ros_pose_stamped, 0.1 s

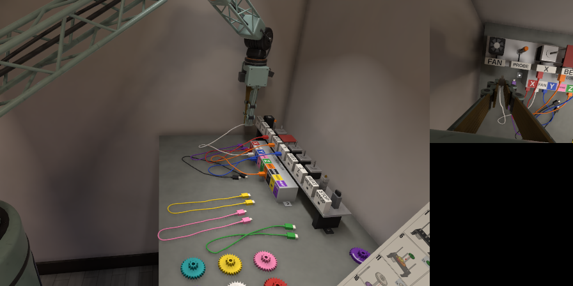R 1026 -90 117, -1 -2 -100, -72 -70 2, 15. Base. Camera -18 -588 573, 75 48 -45, 56 -82 8
pose: {position: {x: 1.0256, y: -0.0902, z: 0.1167}, orientation: {x: 0.921, y: -0.389, z: -0.001, w: 0.010}}
gripper: {position: 0.0146}
base: {forward: 0.0000, left: 0.0000, turn_left: 0.000}

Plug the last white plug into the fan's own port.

pose: {position: {x: 1.0532, y: -0.0845, z: 0.1088}, orientation: {x: 0.921, y: -0.389, z: 0.009, w: 0.005}}
gripper: {position: 0.0000}
